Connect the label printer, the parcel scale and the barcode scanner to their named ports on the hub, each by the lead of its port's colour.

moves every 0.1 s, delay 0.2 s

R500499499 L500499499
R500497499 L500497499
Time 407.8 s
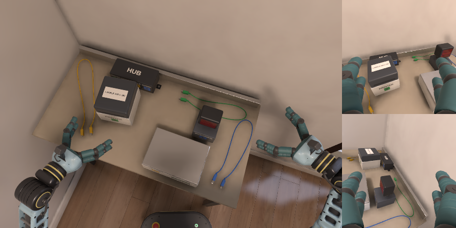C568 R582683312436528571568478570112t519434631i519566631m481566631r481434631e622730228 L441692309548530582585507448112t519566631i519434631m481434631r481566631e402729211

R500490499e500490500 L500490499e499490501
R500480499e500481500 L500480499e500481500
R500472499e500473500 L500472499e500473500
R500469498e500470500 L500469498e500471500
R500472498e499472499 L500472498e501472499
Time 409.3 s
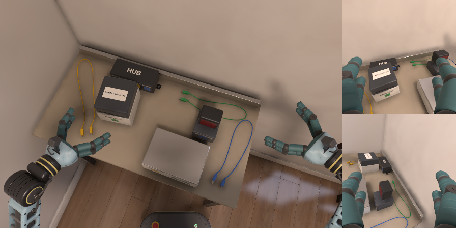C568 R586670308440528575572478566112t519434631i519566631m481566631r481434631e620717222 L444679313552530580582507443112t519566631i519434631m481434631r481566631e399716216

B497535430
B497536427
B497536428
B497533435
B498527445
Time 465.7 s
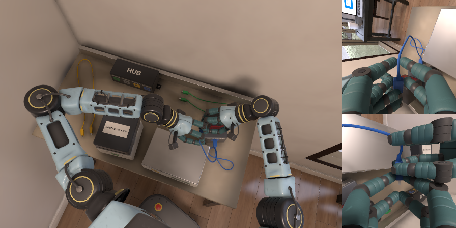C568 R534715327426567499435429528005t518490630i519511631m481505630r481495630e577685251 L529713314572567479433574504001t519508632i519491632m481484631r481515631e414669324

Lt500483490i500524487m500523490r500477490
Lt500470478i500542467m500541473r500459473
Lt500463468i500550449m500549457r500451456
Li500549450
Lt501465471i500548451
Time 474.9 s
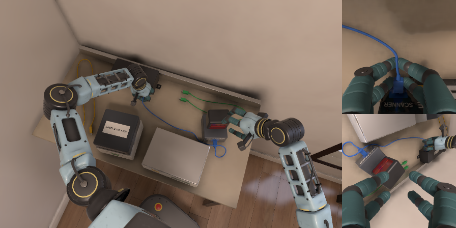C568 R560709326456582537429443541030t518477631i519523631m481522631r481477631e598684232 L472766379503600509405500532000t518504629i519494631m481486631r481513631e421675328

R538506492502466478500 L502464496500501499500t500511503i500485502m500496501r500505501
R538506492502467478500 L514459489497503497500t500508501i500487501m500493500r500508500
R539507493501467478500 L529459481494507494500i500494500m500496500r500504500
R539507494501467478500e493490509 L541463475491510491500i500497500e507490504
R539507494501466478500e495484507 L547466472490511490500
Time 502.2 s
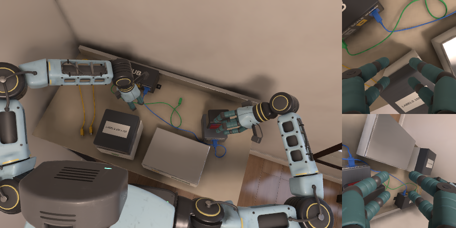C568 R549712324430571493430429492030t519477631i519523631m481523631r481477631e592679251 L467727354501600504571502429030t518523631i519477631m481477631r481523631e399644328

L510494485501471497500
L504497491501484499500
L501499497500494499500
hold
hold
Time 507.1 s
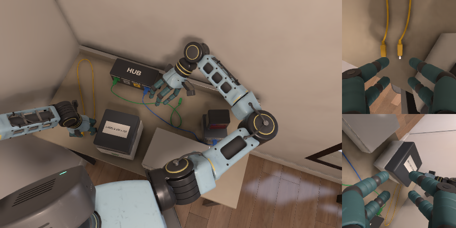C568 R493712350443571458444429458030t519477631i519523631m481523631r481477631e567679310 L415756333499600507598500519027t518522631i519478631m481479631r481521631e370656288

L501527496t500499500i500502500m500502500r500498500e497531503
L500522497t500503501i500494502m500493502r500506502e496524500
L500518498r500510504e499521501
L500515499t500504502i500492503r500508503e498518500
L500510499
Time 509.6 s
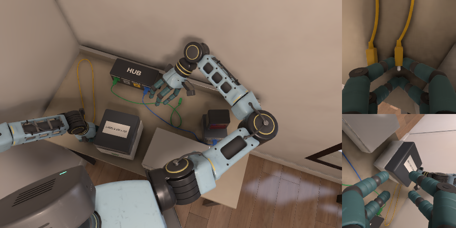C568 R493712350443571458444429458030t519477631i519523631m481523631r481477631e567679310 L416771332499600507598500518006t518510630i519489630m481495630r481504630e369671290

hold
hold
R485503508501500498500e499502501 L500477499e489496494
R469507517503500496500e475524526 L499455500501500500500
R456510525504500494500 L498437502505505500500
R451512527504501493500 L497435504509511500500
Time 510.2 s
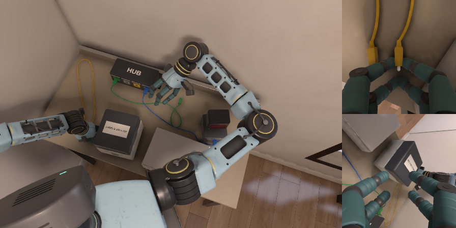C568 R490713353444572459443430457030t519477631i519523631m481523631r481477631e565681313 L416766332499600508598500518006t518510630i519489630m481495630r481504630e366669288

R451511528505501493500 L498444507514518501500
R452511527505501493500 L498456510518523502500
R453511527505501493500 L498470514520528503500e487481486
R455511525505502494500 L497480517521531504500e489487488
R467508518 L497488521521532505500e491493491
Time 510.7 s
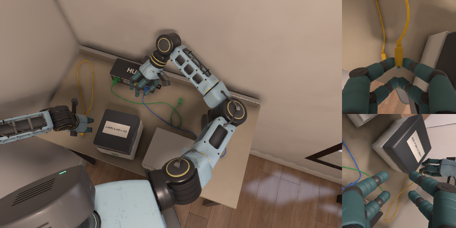C568 R470718364451579463436439453030t519477631i519523631m481523631r481477631e545691327 L415744336501596527600501494006t518510630i519489630m481495630r481504630e359657281

R481504509503501497500 L497491524521533507500e491497492
L498493527521534508500e494500495
L499493529521534509500e495501496
L501494532520535509500e500501500
L503494533519536510500e499506501
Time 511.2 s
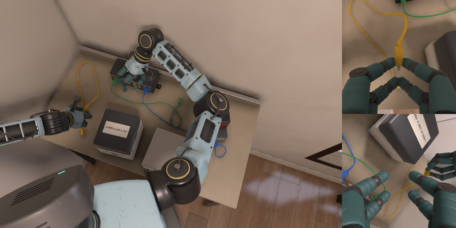C568 R462721369454582466433443452030t519477631i519523631m481523631r481477631e537691331 L414740348511585551585519451006t518510630i519489630m481495630r481504630e356655278

L505494531518536510500e499510502
L508494528518536511500e503505504
L513494523518536510500
L517494519517537510500
L520494516516537509500
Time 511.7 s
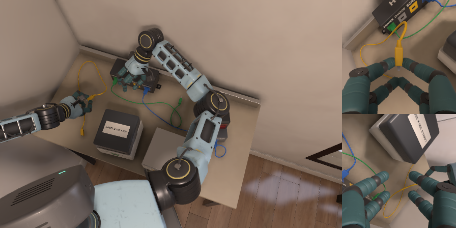C568 R461721369454582467433443452030t519477631i519523631m481523631r481477631e537691331 L417738361529573562547545424006t518510630i519489630m481495630r481504630e357656280

L522493515516537508500i500531480
L524493515515537506500
L526494514515537505500e535495519
L527494514515537504500e530506518
L529494513514537503500e522521517
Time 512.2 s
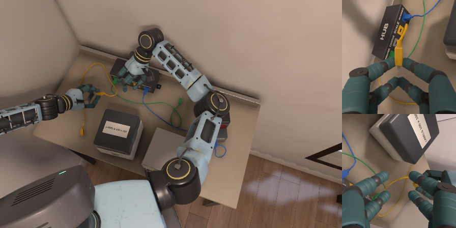C568 R462721369454582467433443452030t519477631i519523631m481523631r481477631e537691331 L427735368553564555498566425005t518510630i519489630m481495630r481504630e368651286

L530494512514537502500e518531516
L531496510513536501500e519541517
L532496510513536500500e523549515
Re498500501 L532496509513534499500e531552514
L522497505509524499500e527540510
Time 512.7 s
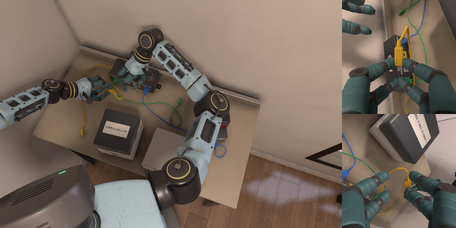C568 R462721369454582467433443452030t519477631i519523631m481523631r481477631e537691331 L441733373575557532462578450005t518510630i519489630m481495630r481504630e377662293

hold
L502499499
hold
hold
hold
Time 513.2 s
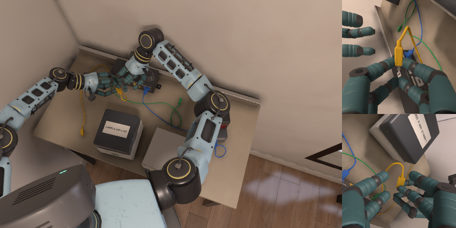C568 R462721369454582467433443452030t519477631i519523631m481523631r481477631e537691331 L446733375581555520453581466005t518510630i519489630m481495630r481504630e383672295

R495506495503507501500
R490512491505514502500
R486517487507520502500
R485517486508521502500
R486517486506517502500
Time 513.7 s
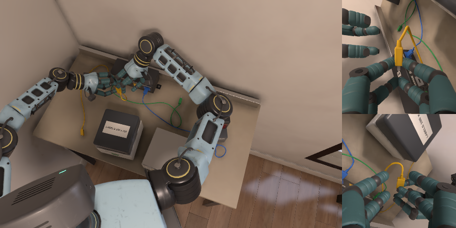C568 R459724368449583476428444458030t519477631i519523631m481523631r481477631e541693329 L446733375581555520453582466005t518510630i519489630m481495630r481504630e383672295

R487516488505511502500
R489516490502506501500
R491514492
R494510494
hold
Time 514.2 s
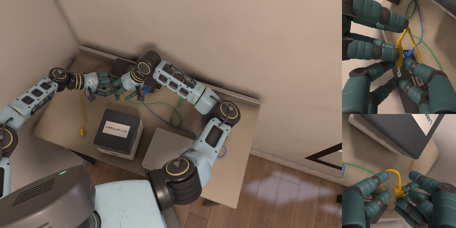C568 R454731364445583490423445467030t519477631i519523631m481523631r481477631e546696325 L446733375581555520453582466005t518510630i519489630m481495630r481504630e383672295

hold
Rt500505500i500495500m500495500r500505500
hold
Rt500505500i500495500m500495500
Rt500505500i500495500m500494500r500505500
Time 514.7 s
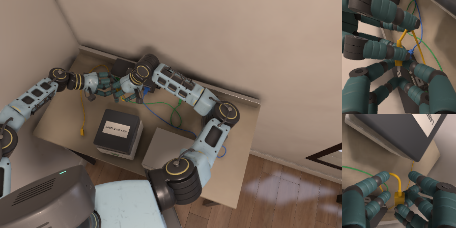C568 R453732363445583490423445467024t519480631i519520631m481520631r481480631e546697325 L446733375581555520453582466005t518510630i519489630m481495630r481504630e383672295

Rt500505500i500495500m500495500r500505500
Rt500505500i500495500m500495500
Rt500505500i500495500m500500499r500505500
Rt500505500i500495500m500500499r500502500
Rt500505500i500495500r500499500
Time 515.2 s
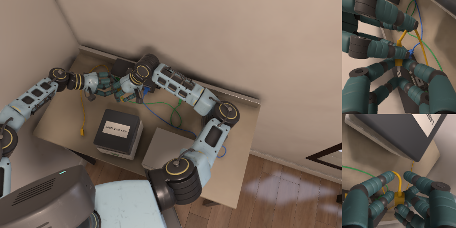C568 R453732363445583490423445467011t519487631i519513631m481516632r481485631e546697325 L446733375581555520453582466005t518510630i519489630m481495630r481504630e383672295

Rt500505500i500495500m500499500r500499500
Rt500506500i500494500
Rt500506500i500494500
Rt500507499i500493499
Rt500504498i500495498m500498499r500502499
Rt500518490i500474485m500476489r500524489
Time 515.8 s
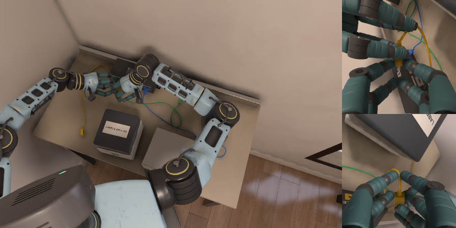C568 R453732363445583490423445467002t519492633i519510633m481517631r481485631e546697325 L446733375581555520453582466005t518510630i519489630m481495630r481504630e383672295

Rt499531479i500458467m500459473r500541473
Rt499539468i500451449m500452457r500548456
Rt499538469i500451450r500547457
Rm500453458
Rt500534472i500454453
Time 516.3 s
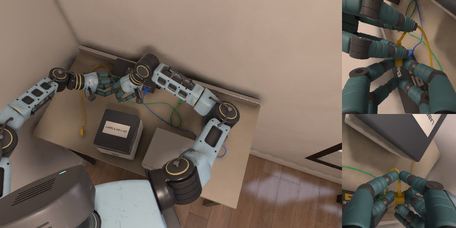C568 R453732363445583490423445467000t519496631i519505631m481514630r481488630e546697325 L446733375581555520453582466005t518510630i519489630m481495630r481504630e383672295

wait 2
Li499532479
Lt500490496i500518491m500516491r500484491
Lt500499500i500499500m500499500r500499500
Lt500502500i500498500m500498500r500502500
Lt500504500i500496500m500496500r500504500
Lt500511500i500491500m500488500r500515500
Lt500512500i500489500m500487500
Lt500506500i500494500r500512500
Lt500501500r500506500
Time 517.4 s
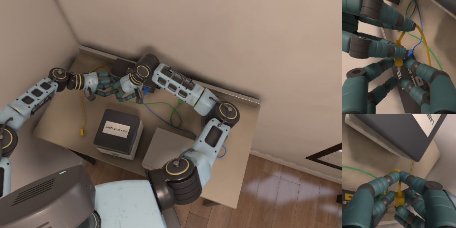C568 R453732363445583490423445467000t519496630i519505631m481514630r481488630e546697325 L446733375581555520453582466024t518521630i519480631m481484631r481516631e383672295

Lt500499501
hold
L496497499
L489494500
R503498501501502499500 L480489501e491501497
R509494506501505496500 L474486500
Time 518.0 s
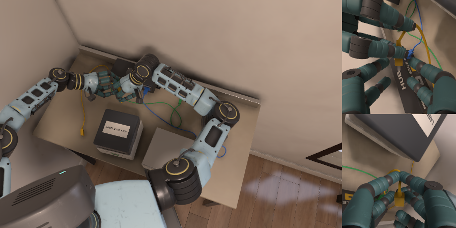C568 R453732363445583490423445467000t519496630i519505631m481514630r481488630e546697325 L445732375581555520453582466028t518522631i519478631m481479631r481521631e383672295

R512496510503511492500 L469482499r500501500
R509502511504517487500 L465478496
R506512512505522483500 L458485497501499505500
R502518513505524481500 L451502498503498514500e480491493
R500522514505525480500 L445520501504496522500e482494491
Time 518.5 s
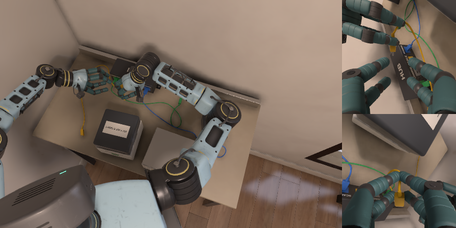C568 R457732367453588500414454476000t519496630i519505631m481514630r481488630e546695326 L434726375581555520453581466028t518522631i519478631m481479631r481522631e375668292

R500525515505526480500 L442529502505495526500e485496494
R500526515505526480500 L451526502504496523500e490497494
R501526514506526480500 L470516501503498515500
R501525512506525481500
R500526511505522482500 L497501499
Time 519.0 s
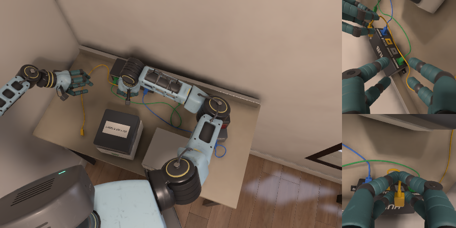C568 R458743374482597518402481508000t519496630i519505631m481514630r481488630e535697330 L412734376561574527434567466028t518522631i519478631m481479631r481522631e369666289

R500527509504517486500
R500528506
R501529503
R501529501
R501529500
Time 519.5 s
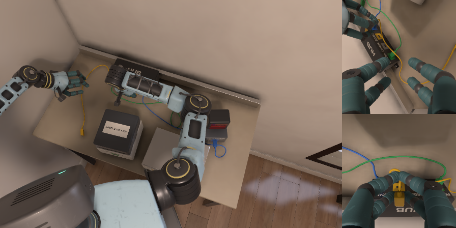C568 R458754378508597524405499532000t519496630i519505631m481514630r481488630e524700332 L411735376558576528431565467028t518522631i519478631m481479631r481522631e369665289

R500529499
R500524499
R500515499
hold
hold
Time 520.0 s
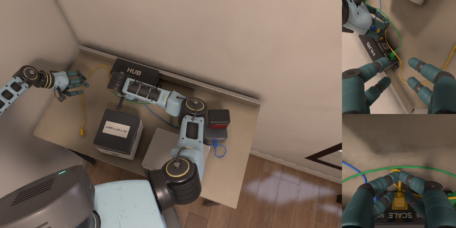C568 R459766379508597525405500532000t519496630i519505631m481514630r481488630e522704330 L411735376558576528431565467028t518522631i519478631m481479631r481522631e369665289

hold
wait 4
R500498499
hold
hold
hold
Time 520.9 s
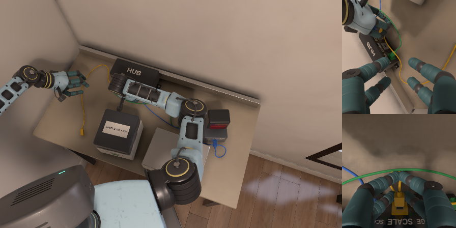C568 R459766379508597525405499532000t519496630i519505631m481514630r481488630e522704330 L411735376558576528431565467028t518522631i519478631m481479631r481522631e369665289

R500500502500502499500
R501501504
R501501505501502499500
R501500505501501500500
R502499505
R502499505e497496503
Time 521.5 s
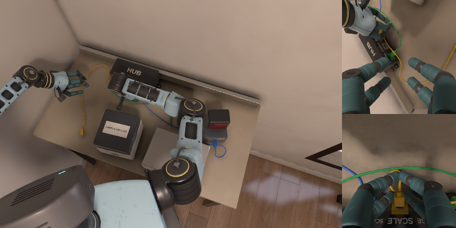C568 R459767381509596525406500534000t519496630i519505631m481514630r481488630e521704330 L411735376558576528431565467028t518522631i519478631m481479631r481522631e369665289

R502499505
R503499505
R503499506
R504500508
R504500509
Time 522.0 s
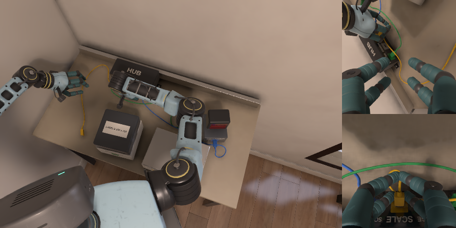C568 R459767382509596525406500534000t519496630i519505631m481514630r481488630e521703331 L411735376558576528431565467028t518522631i519478631m481479631r481522631e369665289

R505499510
hold
hold
hold
R505500509
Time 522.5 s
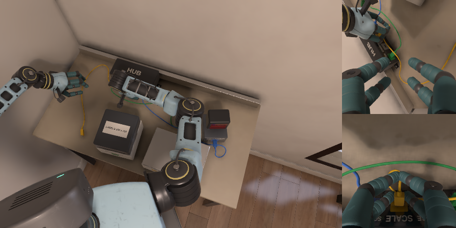C568 R459767383509597525406500534000t519496630i519505631m481513630r481488630e520703331 L410735375558576528431565467028t518522631i519478631m481479631r481522631e369666289

R505500510
R505500511
hold
R506499511
hold
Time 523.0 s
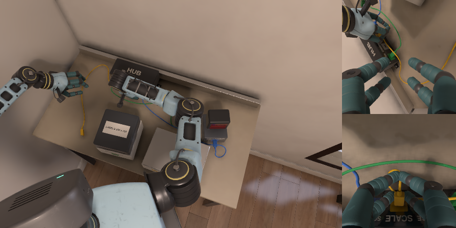C568 R460767384509596525406500534000t520496630i519505631m481513630r481488631e520703331 L410735375558576528431565467028t518522631i519478631m481479631r481522631e369666290

hold
hold
R503498504
R502498500
R501499498
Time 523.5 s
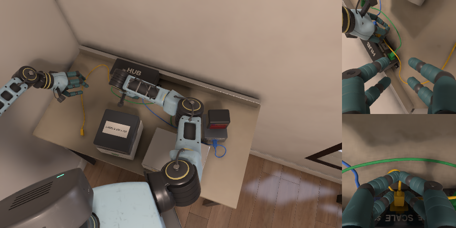C568 R460767384509597525406500534000t520496630i519505631m481513630r481488631e520703331 L410735376558576528431565467028t518522631i519478631m481479631r481522631e369666290

R500499496
R500498496
hold
hold
hold
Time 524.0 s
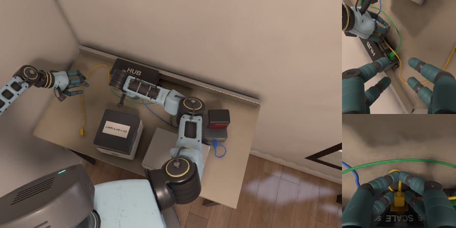C568 R460767384509596525406500534000t519496630i519505631m481514630r481488630e521703331 L411735377558576528431565467028t518522631i519478631m481479631r481522631e369665290

Rt499530477i500457459m500456464r500544463 L500484497t500501500i500499500m500498500r500501500
Rt499514490i500475482m500472483r500527483 L500470497
R500493497t499491499i500504498m500497498r500501498 L500458498
R500486497t499483501i500516501m500508501r500491501 L500457497
R499474497t500482501i500519501m500508500r500490500 L500468498
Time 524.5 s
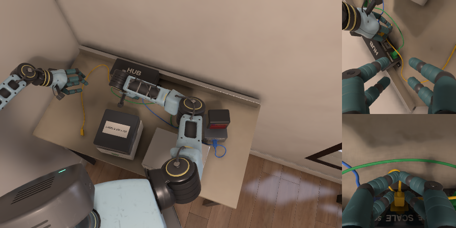C568 R460767383509596525406500534000t519493630i519505630m481515631r481487630e521703331 L411728376558576528431564467030t518523631i519477631m481477631r481523631e368661288

R499464496500499501500t500489502m500506501r500493501 L500482497500500500500
R499457485498493507500t500495500m500505500r500494500
R498452471495486514500t500499500i500503500m500502500r500497500
R497449459493481519500r500499500
R497447454493479521500 L501499498
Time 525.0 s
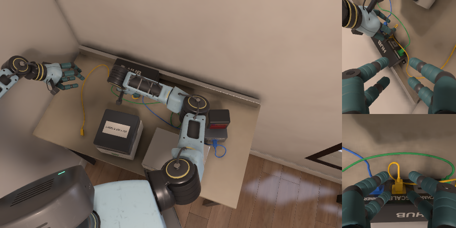C568 R459753379501597524404494528031t519477631i519524631m481523631r481477631e527699332 L410720376558576528431564467030t518523631i519477631m481477631r481523631e367656287

R496447453492478522500
R496449453492478522500e539485486
R495452453491477523500
R495455453491477524500
R495459452491476524500
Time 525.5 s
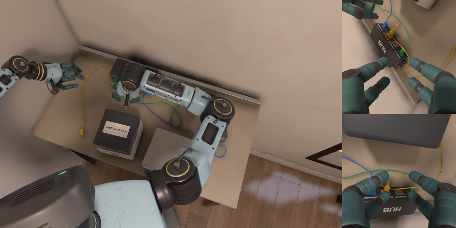C568 R457732360466594509406466501031t519477631i519524631m481523631r481477631e545694326 L411720376558576528431564467030t518523631i519477631m481477631r481523631e368656287

R495461451491476524500
R494463450492476525500
R494466453492477524500
R495476466494484518500
R497487482496491510500
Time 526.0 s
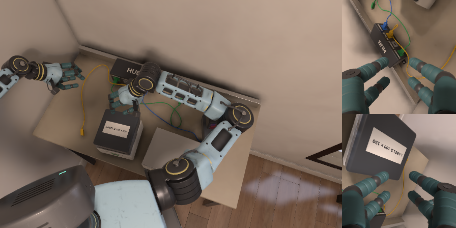C568 R455715340439577482426436478031t519477631i519524631m481523631r481477631e556690319 L411720376558576528431564467030t518523631i519477631m481477631r481523631e368657287

hold
hold
hold
R500499498
B496499497
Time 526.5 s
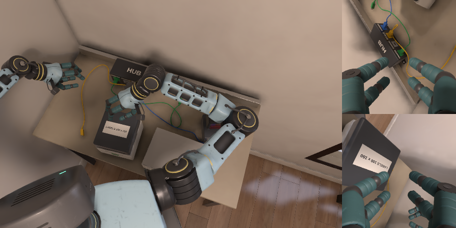C568 R454712336434571475434429475031t519477631i519524631m481523631r481477631e558690317 L411720376558577528431564467030t518523631i519477631m481477631r481523631e368657287

B486497490
B470493479
B456491469
B446489462
B442488460
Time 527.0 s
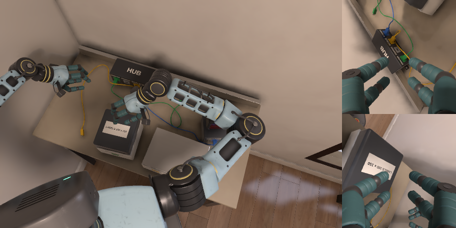C568 R464712328433571478432429478031t519477631i519524631m481523631r481477631e568690303 L423721371560576525430565470030t518523631i519477631m481477631r481523631e376656283

B444488461
B452490466
B465493474
B480496486
hold
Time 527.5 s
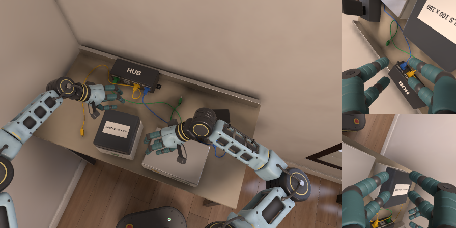C568 R492712302430570487431429487031t519477631i519524631m481523631r481477631e589691267 L456720350562577518426564480030t518523631i519477631m481477631r481523631e397657271

hold
hold
hold
hold
hold
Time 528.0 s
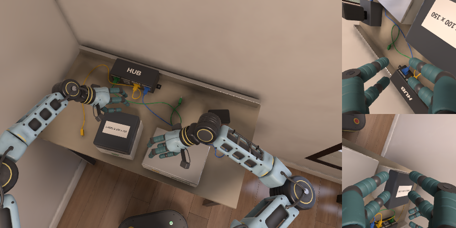C568 R492712302430571487430429488031t519477631i519524631m481523631r481477631e591690264 L457721350562576517426564480030t518523631i519477631m481477631r481523631e398657270

hold
hold
hold
hold
L500499498
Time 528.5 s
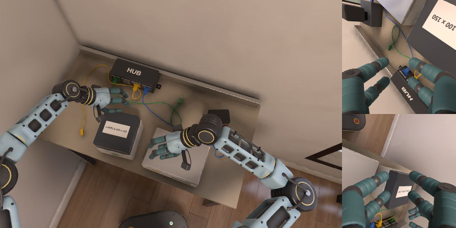C568 R492712301430571487430429487031t519477631i519524631m481523631r481477631e591690264 L457720349562577517426564480030t518523631i519477631m481477631r481523631e398657270

hold
hold
L504493498497493492500
L509487498493486483500
L511482500491480477500
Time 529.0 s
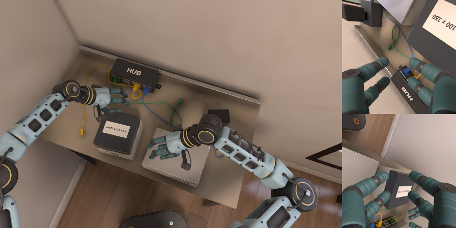C568 R492712301430571487430429487031t519477631i519524631m481523631r481477631e591690264 L458720349563576517427565479030t518523631i519477631m481477631r481523631e398657270

L509481502490477476500
L504484506490475477500
L499487509490474479500
L491494512491472483500
L483501515493470487500
